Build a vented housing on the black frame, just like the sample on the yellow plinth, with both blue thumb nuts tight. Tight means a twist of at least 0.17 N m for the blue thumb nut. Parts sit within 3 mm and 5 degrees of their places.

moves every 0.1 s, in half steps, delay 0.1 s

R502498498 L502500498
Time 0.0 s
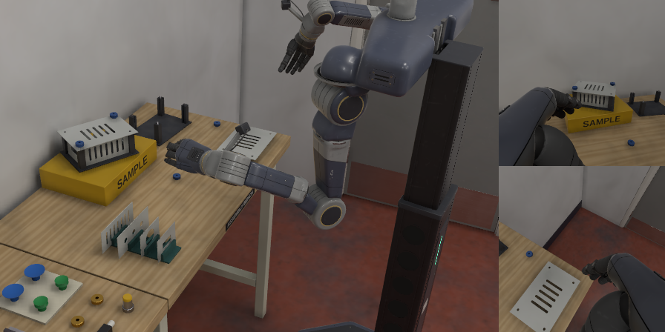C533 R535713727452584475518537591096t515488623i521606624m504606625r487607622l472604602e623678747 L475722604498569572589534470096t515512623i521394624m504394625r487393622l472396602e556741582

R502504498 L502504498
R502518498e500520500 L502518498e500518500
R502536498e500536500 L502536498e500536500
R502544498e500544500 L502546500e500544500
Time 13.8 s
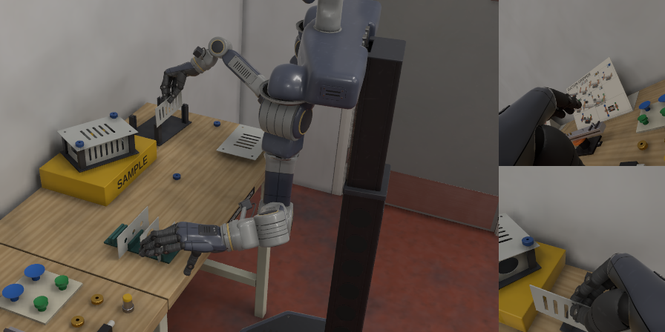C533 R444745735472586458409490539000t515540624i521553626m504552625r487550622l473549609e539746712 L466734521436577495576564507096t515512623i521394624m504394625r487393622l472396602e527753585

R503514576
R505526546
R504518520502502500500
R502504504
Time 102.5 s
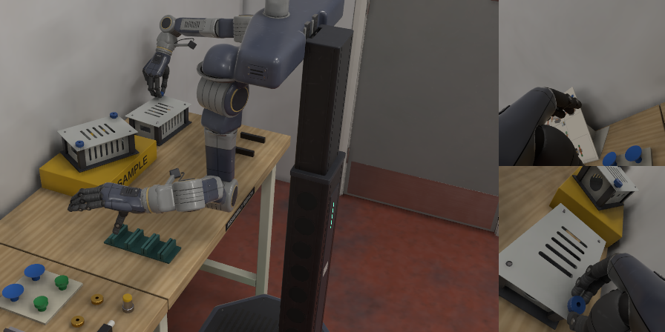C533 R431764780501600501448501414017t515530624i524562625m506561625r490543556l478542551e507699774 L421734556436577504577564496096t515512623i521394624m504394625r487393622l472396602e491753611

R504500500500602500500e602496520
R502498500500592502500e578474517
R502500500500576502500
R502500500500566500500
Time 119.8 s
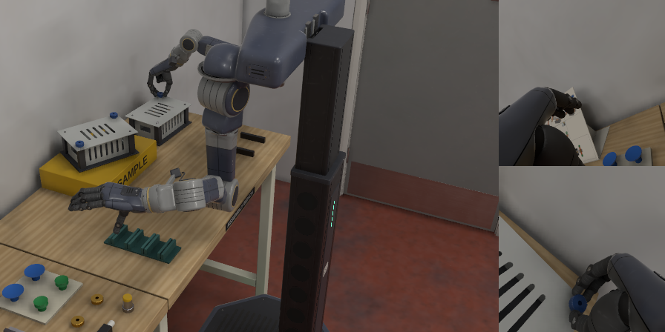C533 R431764780500600499407500537016t514532623i524564625m506564624r490542557l479541552e531731760 L421734556436577503577564496096t515512623i521394624m504394625r487393622l472396602e491753611

R500498500502606498500
R500498500502608498500e420494487
R500498500502608498500
R500498500502600498500t502510497i499494498m500495498r500501500l500500499
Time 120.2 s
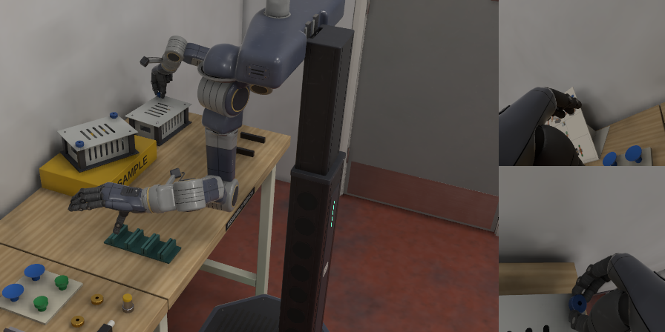C533 R431764780500600499461501592016t515532623i524564625m506564625r490542556l478541552e518734755 L421734556436577503577564496096t515512623i521394624m504394625r487393622l472396602e491753611

R502498500502562498500t501504499i500498499m500499499r500501500l500501500
R502496500502512498500t500499500i500501500m500501500r500499500l500500501
R504498500500456498500i500502500m500501500r500499500l500500501e536506513
R504498500498414498500m500501500
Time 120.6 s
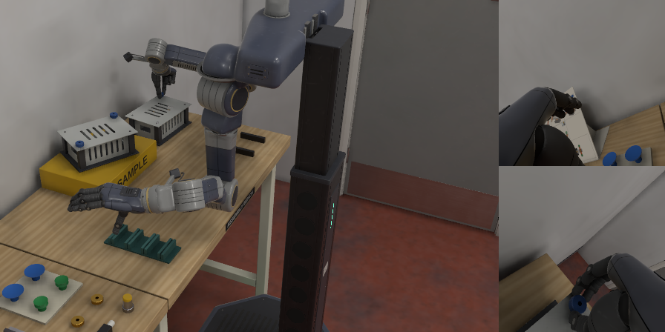C533 R431764780500600500505500600018t514531624i524564625m506565625r490543556l478542551e507732752 L421734556436577504577564496096t515512623i521394624m504394625r487393622l472396602e491753611

R504498500500396500500e586514517
R504500500500392500500
R504500500500394500500i500499500
R502500500500396500500e552480525
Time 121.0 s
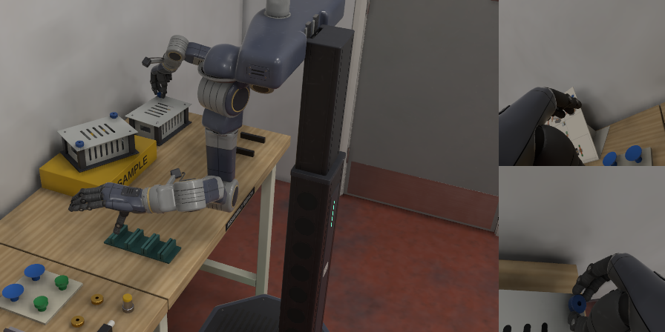C533 R431764780500600500446500584020t515530624i524566625m506566625r490542556l478541552e524734756 L421734556436577504576564496096t515512623i521394624m504394625r487393622l472396602e491754611

R502500500500398502500
R502500502498402502500
R502500502498402500500m500499500
R502498502498402500500
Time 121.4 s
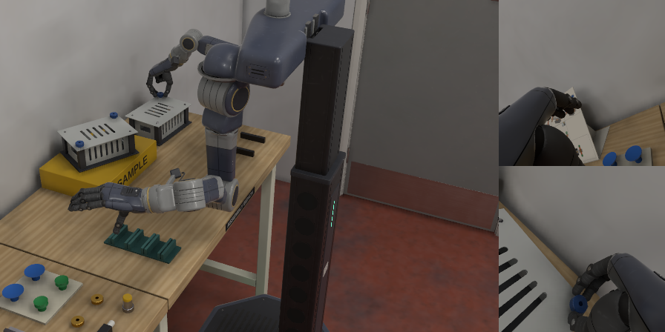C533 R431764780501600500401501512020t515530624i524565625m506566625r490542556l478541552e531729763 L421734556436577503576564496096t515512623i521394624m504394625r487393622l472396602e491753611

R502498500498400500500
R502498500498396500500
R500498500498396500500
R500496498500402502500i500498500
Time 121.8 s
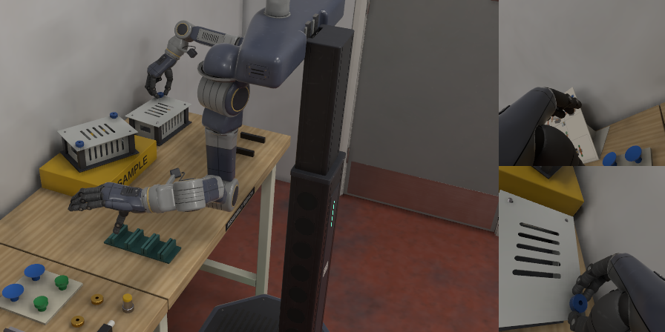C533 R431765780501600500420501440020t515530624i524566625m506566625r490542556l478541552e520718769 L421734556436577503577564496096t515512623i521394624m504394625r487393622l472396602e491753611

R500496498500418502500t500499500i499501500m501500500r500498510l501498508
R502496498500454502500t501505499i499498500m500497499r500499509l501498507
R502496498500496500500t501512497i499495499m500495498r500500504l501499503
R504500500500542498500t502516495i499493498m500493497r500500497l501501498e552524509
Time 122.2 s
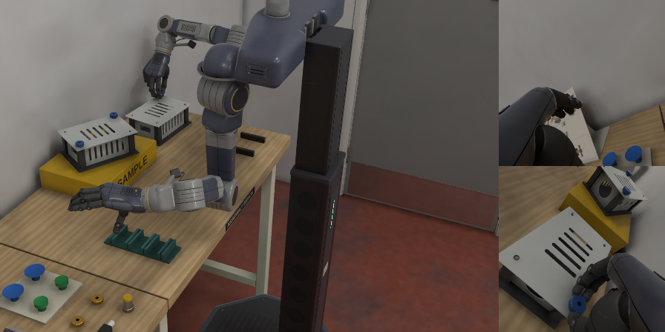C533 R431764780500600500464500407021t515529624i524566625m506566625r490540561l478540556e502708768 L421734556436577503577564496096t515512623i521394624m504394625r487393622l472396602e491753611

R504500498502578500500m500494498r500500497
R504500498502596500500t502514496i499493498m500493498r500500497l501501498
R504500498500604500500r500501497l500500498e596556486
R502500496500604500500l500500498e576558471
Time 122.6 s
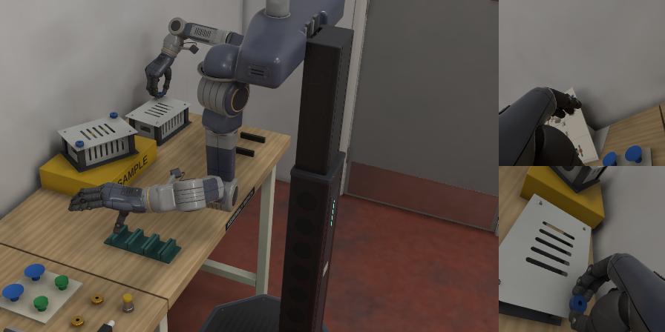C533 R431764780501600501425501434017t514532623i523564625m506564624r490540561l479540556e518717769 L421734556436577503576564496096t515512623i521394624m504394625r487393622l472396602e491753611

R500498496500602502500r500501497l500500498e549562457
R500498498500600502500
R500498498502598500500r500501498l500501498
R500500498502600500500
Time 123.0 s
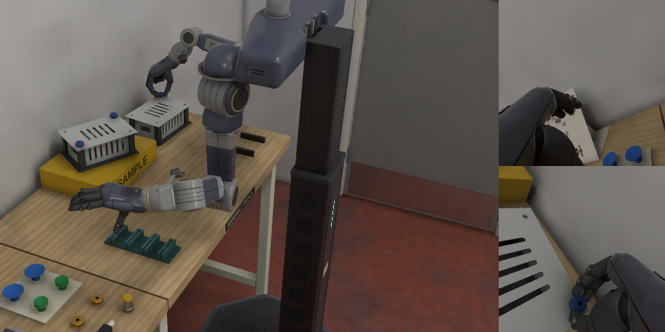C533 R431764780500600499400500505016t514532623i524564625m506564625r490541558l478541553e531729762 L421734556436577503577564496096t515512623i521394624m504394625r487393622l472396602e491753611

R500500498502602500500
R500498498502604500500t503514496r500501499l500500499
R500498500502606498500e432502485
R500498500502608498500
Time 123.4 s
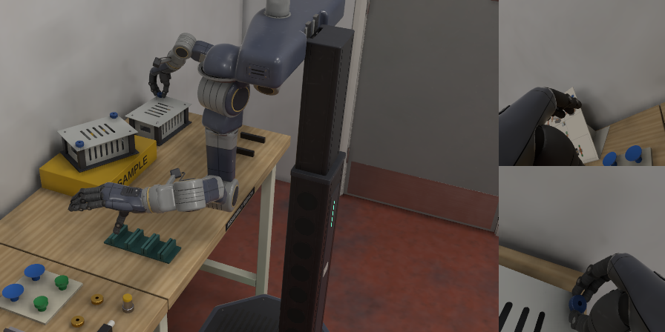C533 R431764780500600499432501573016t514532624i524564625m506564625r490542556l478542552e525736755 L421734556436577503577564496096t515512623i521394624m504394625r487393622l472396602e491753611

R500498500502610498500
R502498500502592500500t502509498i499496499m500496499e418476491
R502498500502548500500t500502500i500499500m500499500
R502498500502496498500t500499500i500501500m500501500
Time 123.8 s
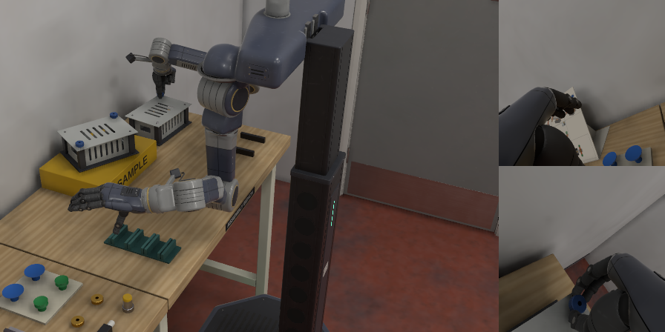C533 R431764780499600499502501600017t515532624i524564625m506564625r490543556l478541551e507732752 L421734556436577503577564496096t515512623i521394624m504394625r487393622l472396602e491753611

R504498500500442498500t500499500i500502500m500502500
R504500500500406500500
R504500500500392500500e588514513
R504498500500392500500
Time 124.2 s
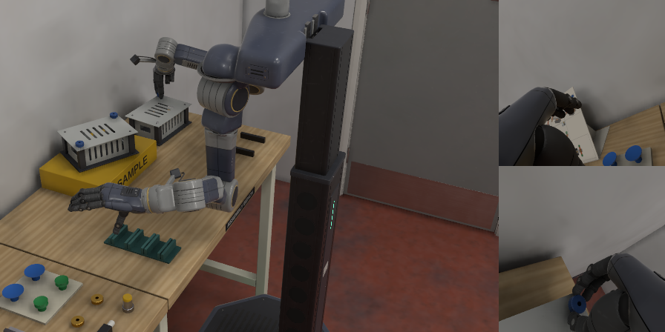C533 R431764780500600500468500595021t515530624i524566625m506566625r490543556l478541551e516735753 L421734556436577504577564496096t515512623i521394624m504394625r487393622l472396602e491753611

R502498500500396502500m500499500
R502500500500398502500e546480529
R502498502500400500500i500499500
R502498502498400500500i500498500
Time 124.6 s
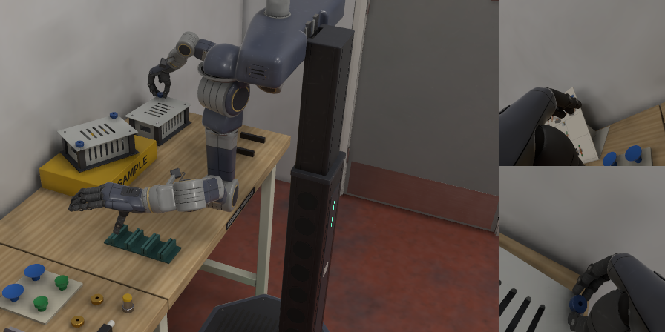C533 R431764780501600500414501551021t514530624i524566625m506566625r490543556l478541551e530733758 L421734556436577503576564496096t515512623i521394624m504394625r487393622l472396602e491753611

R502498500498402500500m500499499
R502498500498402502500
R502498500498398500500
R502498500498394500500
